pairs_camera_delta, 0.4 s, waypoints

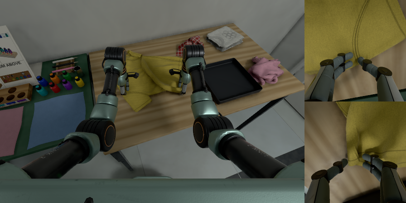R 161 -68 783, -2 53 85, 12 -84 53, 35, tips 0 -27 145, 12 25 147, -12 26 147. L -146 -58 779, 0 54 84, 0 84 -54, 10, tips 0 14 146, 12 -13 147, -12 -13 146. Base. Head 0 57. Camera 1449, 0 -54 -84

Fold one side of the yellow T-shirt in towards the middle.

R: position x=+0 y=+4 z=+6 rotation rx=+0.1 ry=+0.0 rz=+0.0 grip=+1 thumb thumb_x=+0 thumb_y=+0 thumb_z=+0 index index_x=+0 index_y=+1 index_z=+0 middle middle_x=+0 middle_y=+0 middle_z=+0 | L: position x=+0 y=+2 z=+4 grip=-1 thumb thumb_x=+0 thumb_y=+0 thumb_z=+0 index index_x=+0 index_y=+0 index_z=+0 middle middle_x=+0 middle_y=+0 middle_z=+0 | base forward=+0 left=+0 turn_left=+0.0
